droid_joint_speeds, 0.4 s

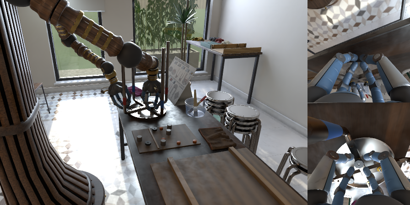R joints 7 56 -93 67 59 -75 -68, 650 103 68, 0 0 -100, -69 72 0, 48, tips 0 -34 179, 34 0 179, 0 34 178, -34 0 179. L joints 82 53 -135 115 21 -56 -6, 493 219 34, 35 -16 -92, -31 91 -27, 15, tips 0 18 179, 18 0 179, 0 -17 179, -18 0 179. Torso joints 502. Base. Camera 301 -1199 685, 24 88 -40, 96 -26 1

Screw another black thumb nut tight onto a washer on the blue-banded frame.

[0.00, -0.01, 0.01, 0.00, -0.01, -0.01, 0.07, 0.84, 0.000, 0.027, -0.001, -0.024, 0.000, 0.000, 0.000, -0.024, 0.000, 0.026, 0.000, 0.000, 0.00, 0.00, 0.00, 0.00, 0.00, 0.00, 0.00, 0.92, 0.000, 0.000, 0.000, 0.000, 0.000, 0.000, 0.002, -0.001, 0.002, -0.001, -0.002, 0.000, 0.000, 0.000, 0.000, 0.000]
